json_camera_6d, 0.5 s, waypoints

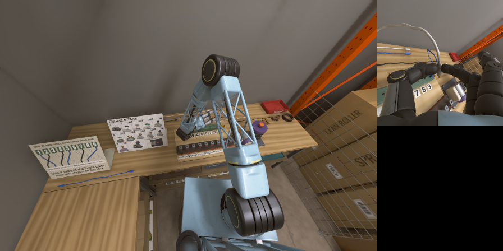R 144 -82 1013, 64 -49 60, 66 -7 -75, 5, tips 0 -17 158, 30 95 176, 0 12 161, -30 95 176. Base. Head 3 53. Camera 1005, 0 -60 -80
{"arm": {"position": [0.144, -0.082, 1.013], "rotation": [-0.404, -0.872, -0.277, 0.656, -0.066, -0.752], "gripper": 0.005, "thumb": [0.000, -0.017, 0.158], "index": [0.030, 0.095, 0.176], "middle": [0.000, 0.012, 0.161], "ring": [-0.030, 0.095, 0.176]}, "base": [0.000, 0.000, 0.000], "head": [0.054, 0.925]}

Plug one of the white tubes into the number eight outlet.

{"arm": {"position": [0.208, -0.028, 1.096], "rotation": [0.081, -0.729, -0.680, 0.769, 0.480, -0.423], "gripper": 0.000, "thumb": [0.000, 0.000, 0.147], "index": [0.030, 0.095, 0.176], "middle": [0.000, -0.015, 0.143], "ring": [-0.030, 0.095, 0.176]}, "base": [0.000, 0.000, 0.000], "head": [0.054, 0.925]}
